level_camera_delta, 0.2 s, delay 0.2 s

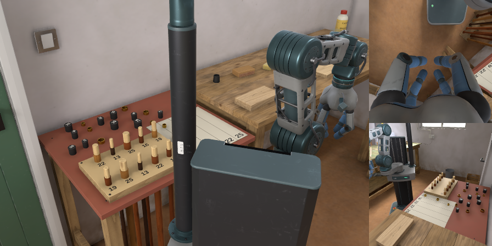R 460 612 962, 0 100 0, -46 0 89, 30, tips 0 -24 157, 25 0 158, 0 25 158, -25 0 158. Base. Camera 827, -1 51 86, 100 2 0

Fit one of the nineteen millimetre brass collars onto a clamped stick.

R499500500500500500499t500500500i500500499m500500499r500500499 B553506645
